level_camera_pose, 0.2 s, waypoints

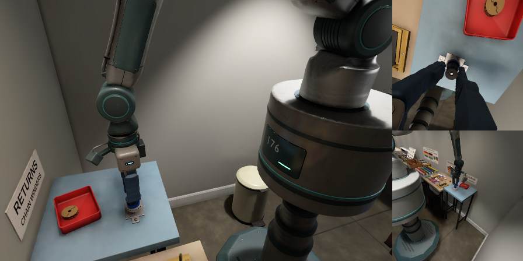R -157 429 449, 0 100 0, -42 0 91, 27. Base. Camera 496, 2 49 87, 100 -3 0
R461607362500600500458500591027 B500500500

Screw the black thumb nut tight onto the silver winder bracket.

R461607362501600501459500591034 B501500500
